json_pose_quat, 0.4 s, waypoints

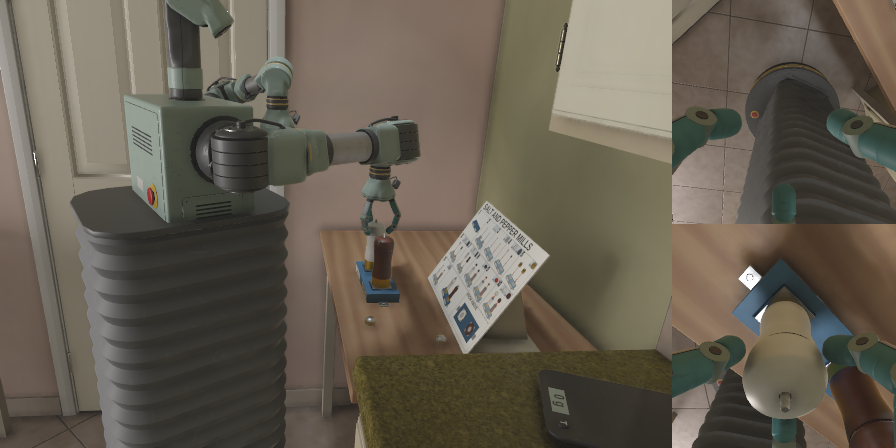R 564 32 154, -1 0 -100, -25 -97 0, 58, tips 0 -37 146, 32 19 146, -32 19 146. L 343 219 326, 0 0 -100, 82 -57 0, 65, tips 0 40 146, 35 -20 146, -35 -20 146. Base. Camera -282 -954 605, 55 77 -33, 82 -57 4
{"right": {"position": [0.564, 0.032, 0.154], "rotation": [0.001, 0.992, -0.127, -0.003], "gripper": 0.058, "thumb": [0.000, -0.037, 0.146], "index": [0.032, 0.019, 0.146], "middle": [-0.032, 0.019, 0.146]}, "left": {"position": [0.343, 0.219, 0.326], "rotation": [0.002, 0.887, 0.462, 0.000], "gripper": 0.065, "thumb": [0.000, 0.040, 0.146], "index": [0.035, -0.020, 0.146], "middle": [-0.035, -0.020, 0.146]}, "base": [0.000, 0.000, 0.000]}

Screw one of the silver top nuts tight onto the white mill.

{"right": {"position": [0.563, 0.032, 0.161], "gripper": 0.064, "thumb": [0.000, -0.040, 0.146], "index": [0.034, 0.020, 0.146], "middle": [-0.035, 0.020, 0.146]}, "left": {"rotation": [0.002, 0.887, 0.462, 0.001], "thumb": [0.000, 0.041, 0.147], "middle": [-0.036, -0.021, 0.146]}}
